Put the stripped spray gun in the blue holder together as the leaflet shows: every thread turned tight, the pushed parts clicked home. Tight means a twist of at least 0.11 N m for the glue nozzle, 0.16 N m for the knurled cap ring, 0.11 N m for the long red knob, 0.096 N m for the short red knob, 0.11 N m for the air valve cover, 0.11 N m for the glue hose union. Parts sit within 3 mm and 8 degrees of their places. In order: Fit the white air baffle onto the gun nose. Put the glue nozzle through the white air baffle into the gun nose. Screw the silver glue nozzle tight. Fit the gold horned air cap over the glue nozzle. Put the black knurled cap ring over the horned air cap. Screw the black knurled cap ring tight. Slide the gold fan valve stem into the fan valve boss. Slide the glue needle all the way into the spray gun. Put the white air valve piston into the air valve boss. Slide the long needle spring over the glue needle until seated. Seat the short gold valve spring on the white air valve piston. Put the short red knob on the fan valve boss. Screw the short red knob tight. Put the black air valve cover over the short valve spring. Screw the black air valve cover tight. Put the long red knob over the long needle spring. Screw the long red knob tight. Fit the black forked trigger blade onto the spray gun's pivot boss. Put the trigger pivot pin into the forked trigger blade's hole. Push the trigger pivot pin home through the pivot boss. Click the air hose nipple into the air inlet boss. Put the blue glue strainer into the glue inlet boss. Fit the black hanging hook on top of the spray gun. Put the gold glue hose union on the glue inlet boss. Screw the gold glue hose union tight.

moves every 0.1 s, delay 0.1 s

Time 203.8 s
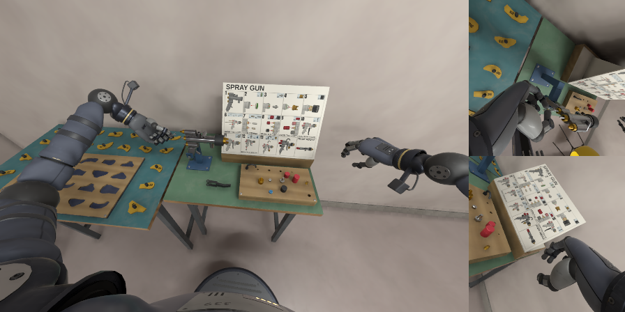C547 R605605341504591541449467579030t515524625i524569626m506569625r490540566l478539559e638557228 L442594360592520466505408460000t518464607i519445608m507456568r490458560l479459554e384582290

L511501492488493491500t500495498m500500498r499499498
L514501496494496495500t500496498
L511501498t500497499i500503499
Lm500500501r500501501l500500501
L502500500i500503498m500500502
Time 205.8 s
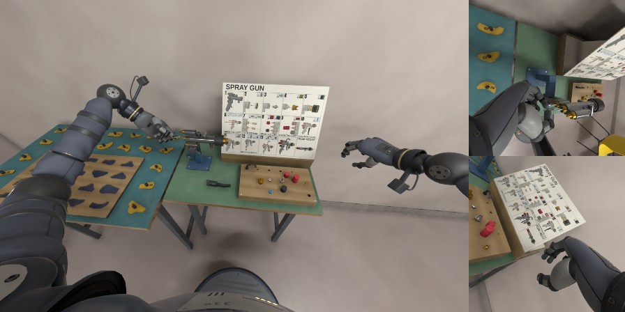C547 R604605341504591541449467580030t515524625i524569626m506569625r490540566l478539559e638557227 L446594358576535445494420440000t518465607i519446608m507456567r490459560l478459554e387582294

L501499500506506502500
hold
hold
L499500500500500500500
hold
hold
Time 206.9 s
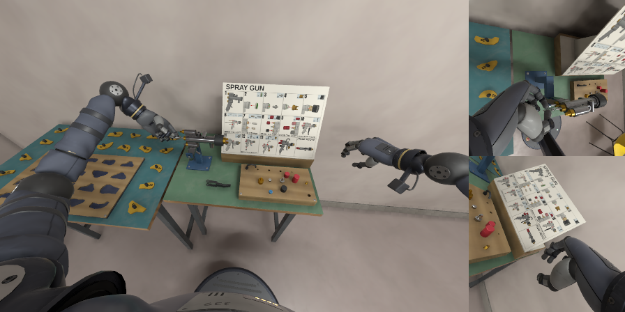C547 R604605341504591541449467579030t515524625i524569626m506569625r490540566l478539559e638557228 L447594358571541442491424435000t518465607i519446608m507456567r490459560l478459554e389582296

L504500499
L504500499
L504500499
hold
L502500500
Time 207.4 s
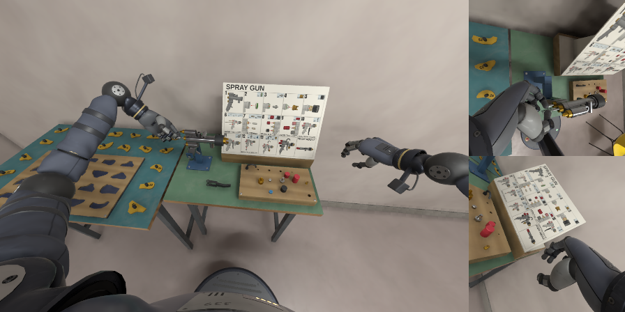C547 R605605341504591541449467580030t515524625i524569626m506569625r490540566l478539559e638557228 L449594357571541442491424435000t518465607i519446608m507456567r490459560l478459554e389582296

hold
hold
hold
L499498499
L498498498t500496498i500502500
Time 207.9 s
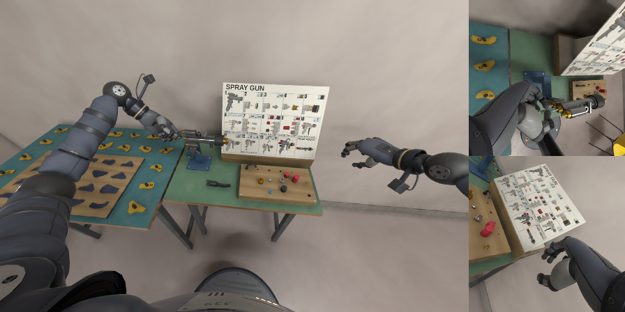C547 R605605341504591541449467579030t515524625i524569626m506569625r490540566l478539559e638557228 L449594357571541442491424435000t518465607i519446608m507456567r490459560l478459554e389582296

L499499499500500501500
hold
L502499500
L503500500
L503500500
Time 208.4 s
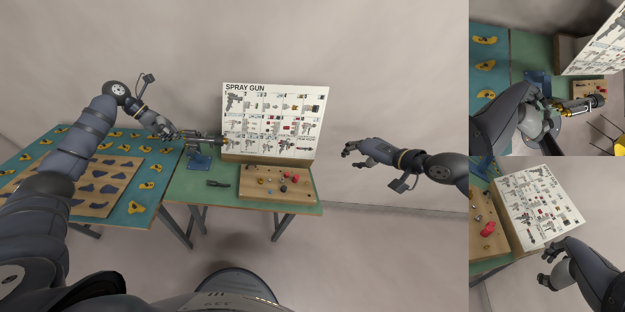C547 R604605341504591541449467579030t515524625i524569626m506569625r490540566l478539559e638557228 L449594357570541442491424435000t517464607i518445609m507456567r490459560l478459554e389582296

L503500499
hold
hold
L500500500
Li501503497
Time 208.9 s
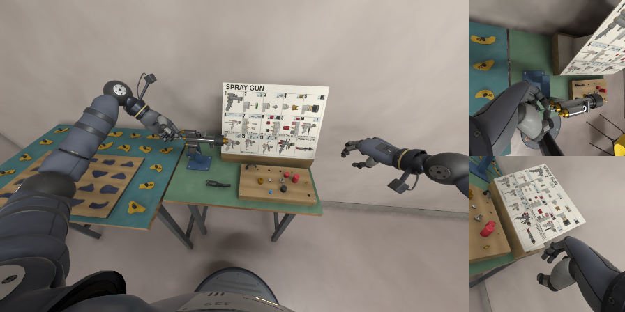C547 R604605341504591541449467579030t515524625i524569626m506569625r490540566l478539559e638557228 L450594357570541442491424435000t517464607i518445609m507456567r490459560l478459554e389582296

hold
hold
hold
hold
hold
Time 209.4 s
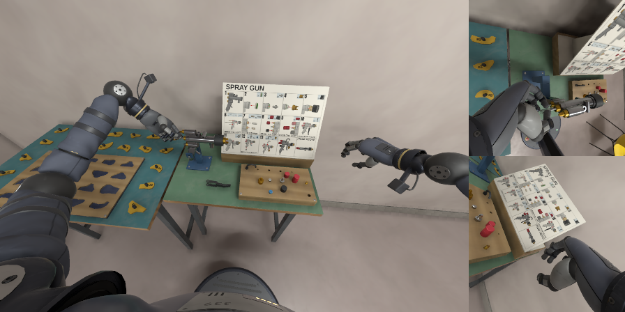C547 R604605341504591541449467579030t515524625i524569626m506569625r490540566l478539559e638557228 L450594357570541442491424435000t517464607i519445608m507456567r490459560l478459554e389582296

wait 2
L500500501
Lt501498499i500503499
L501500500
L502500500
hold
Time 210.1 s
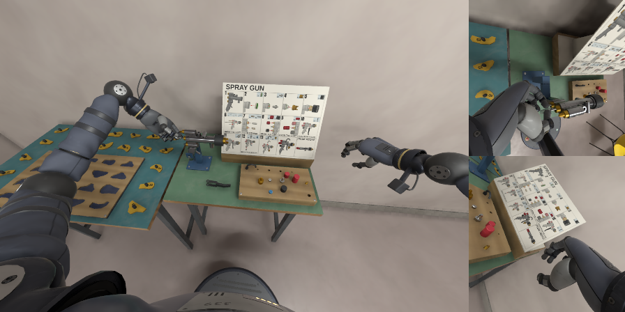C547 R604605341504591541449467579030t515524625i524569626m506569625r490540566l478539559e638557228 L450594357570541442491424435000t518464607i519445608m507456567r490459560l478459554e389582297

L501500500
L501500499
L501500499
L501500500
hold
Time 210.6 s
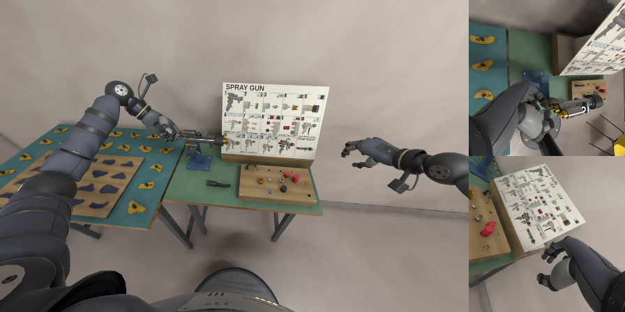C547 R604605341504591541449467579030t515524625i524569626m506569625r490540566l478539559e638557228 L451594357570541442491424435000t518464607i519445608m507456567r490459560l478459554e390582297

hold
hold
L501499499
L502499499
L503499499
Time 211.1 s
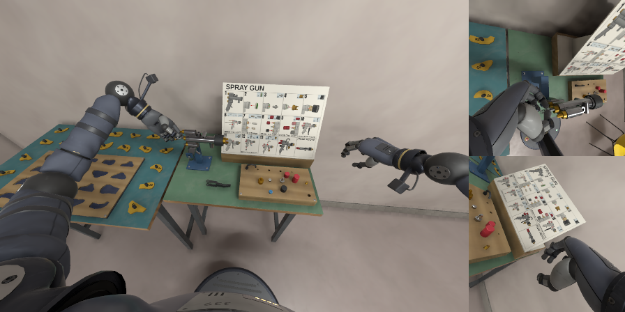C547 R604605341504591541449467579030t515524625i524569626m506569625r490540566l478539559e638557228 L452594357570541442491424435000t518464607i519445608m507456567r490459560l478459554e390582297

hold
L502500500
hold
L501501500
hold
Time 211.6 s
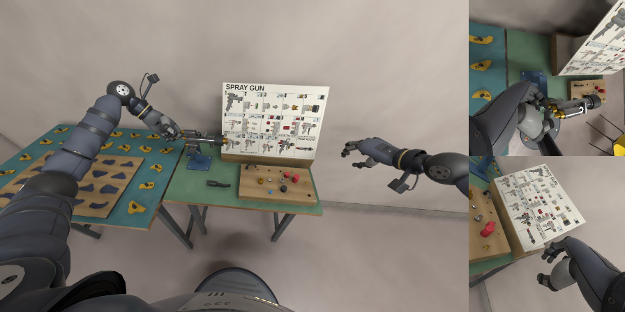C547 R604605341504591541449467579030t515524625i524569626m506569625r490540566l478539559e638557228 L453594357570541442491424435000t518464607i519445608m507456567r490459560l478459554e390582297

L501500499
L502499499
hold
hold
L501500500
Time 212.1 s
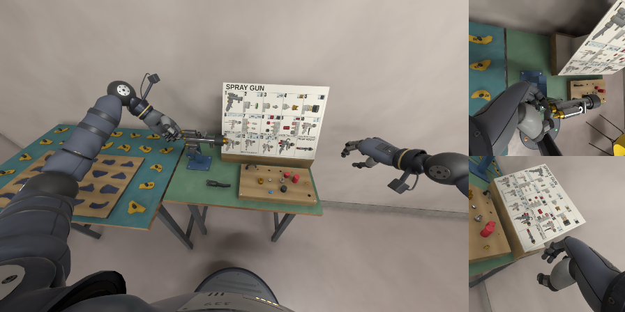C547 R604605341504591541449467579030t515524625i524569626m506569625r490540566l478539559e638557228 L453594357570541442491424435000t518464607i519445608m507456567r490459560l478459554e390583297

L501500500
L501500500
hold
hold
hold
Lt500499499i500502499
